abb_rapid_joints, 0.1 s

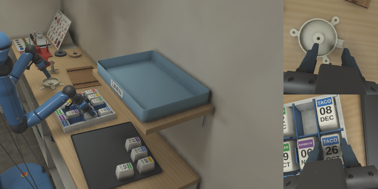R joints -7 -2 119 -4 -83 6, 526 -179 78, 56 0 -83, 0 -100 0, 45. L joints 30 -7 135 12 -108 -25, 398 350 111, 39 0 -92, 0 -100 0, 55. Torso joints 712. Base. Camera 21 -1544 1141, 45 71 -54, 86 -51 6
T_ROB_R: MoveAbsJ [-6.6,-2.3,119.2,-3.8,-82.7,6.2], vmax, fine, tool0;
T_ROB_R: g_MoveTo 45.0;
T_ROB_L: MoveAbsJ [30.2,-6.8,134.8,11.9,-107.6,-24.5], vmax, fine, tool0;
T_ROB_L: g_MoveTo 54.9;
Set_torso [711.6];
Set_base [0.0,0.0,0.0];

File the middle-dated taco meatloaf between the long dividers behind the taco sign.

T_ROB_R: MoveAbsJ [-6.6,-2.2,119.3,-3.8,-82.9,6.2], vmax, fine, tool0;
T_ROB_R: g_MoveTo 60.0;
